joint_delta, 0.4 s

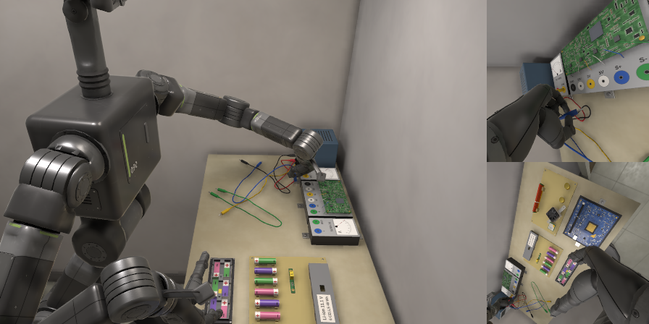R joints -11 49 30 133 91 -95 120, 303 -264 251, 19 94 -29, 23 -33 -92, 96, tips 15 -12 123, 21 106 124, 4 106 125, -13 107 122, -28 104 102. L joints 54 44 -62 86 35 -113 61, 438 388 92, -56 23 -79, -65 -71 26, 0, tips 17 -35 106, 19 -55 108, 7 -45 63, -10 -43 56, -22 -42 51. Torso joints 374. Base. Camera 441 -748 835, -13 84 -52, 99 16 1

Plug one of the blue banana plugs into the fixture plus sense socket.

L543447380529387535347499t500495498i501505497m500500500r500500500l500500500 B500500500
